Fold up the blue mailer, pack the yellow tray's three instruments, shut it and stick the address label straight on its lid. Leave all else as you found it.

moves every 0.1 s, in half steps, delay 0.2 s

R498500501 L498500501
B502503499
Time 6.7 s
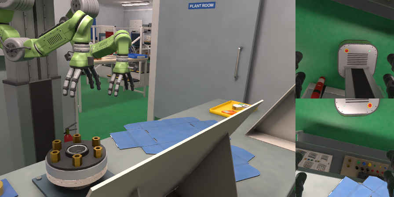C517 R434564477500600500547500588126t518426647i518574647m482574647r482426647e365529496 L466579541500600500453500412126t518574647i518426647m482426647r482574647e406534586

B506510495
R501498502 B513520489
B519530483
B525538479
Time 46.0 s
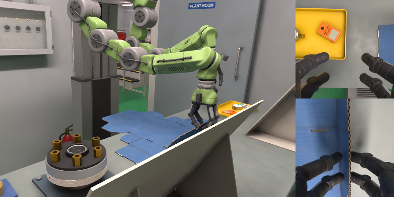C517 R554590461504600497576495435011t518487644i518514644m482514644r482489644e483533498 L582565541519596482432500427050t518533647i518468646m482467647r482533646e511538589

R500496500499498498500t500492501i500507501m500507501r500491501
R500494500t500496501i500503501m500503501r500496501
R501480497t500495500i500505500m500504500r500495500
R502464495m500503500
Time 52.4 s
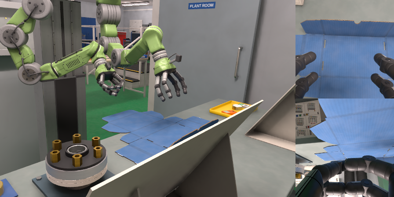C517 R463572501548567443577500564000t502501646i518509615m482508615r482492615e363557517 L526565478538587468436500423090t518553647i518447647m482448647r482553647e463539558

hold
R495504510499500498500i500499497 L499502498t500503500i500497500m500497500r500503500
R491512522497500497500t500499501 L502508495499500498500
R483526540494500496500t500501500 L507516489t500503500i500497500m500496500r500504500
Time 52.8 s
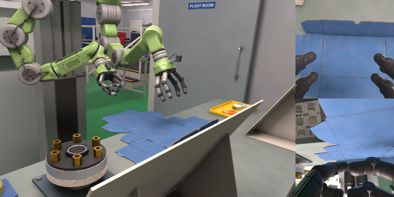C517 R463572501548567443577500564000t500499646i518513610m482511608r482489608e363557517 L526565478539587468436500423090t518553647i518447647m482447647r482553647e463539558

R476540560491500493500t500501500i500499499 L512522481497500497500t500503500i500496500m500496500r500504500
R471550572488500490500 L514528475497500497500t500504500i500496500m500496500r500504500
R471558577488500490500 L517534472496500495500t500504500i500495500m500496500r500504500
R475564569490500491500 L519540470496502495500t500503500m500496500r500503500
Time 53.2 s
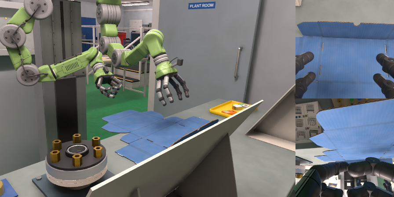C517 R459579511550562440577500564000t500500646i518512608m482511608r482489608e362558514 L528569474540586467436500423098t518557647i518443647m482443647r482557647e464540557

R481572552493500494500 L520542467494502496500t500504500i500496500m500495500r500504500
R488580532 L520540467494500496500i500497500r500504500
R493584515500500500500 L520540467493500494500t500505500i500495500m500495500r500505500
R496582506500500500500 L520540467493500494500
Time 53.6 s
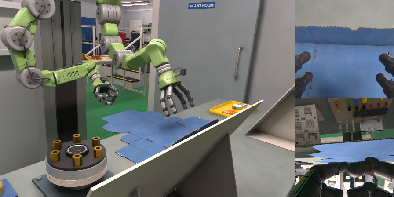C517 R454592523554554436577500564000t500500646i518511608m482511608r482489608e365560510 L532577467542584465436500423108t518562647i518438647m482438647r482562647e466541554

R499582503 L520540467493500494500t500505500i500495500m500495500r500505500
R499572503 L520540467494502496500
R499558503 L519540470496502495500t500504500i500495500m500496500r500505500
R498538501 L516536475496500495500t500503500
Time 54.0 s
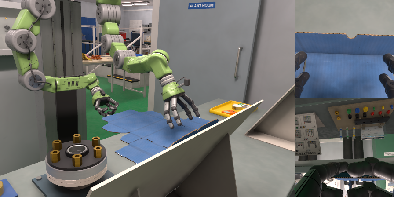C517 R454610524554554435577500564000t500500646i518511608m482511608r482489608e366563511 L536586460545581463436500423120t518568647i518432647m482432647r482568647e468540550

R498516501 L512532481496500495500t500504500i500496500m500496500r500504500
L508530486
L504530492
L502530495
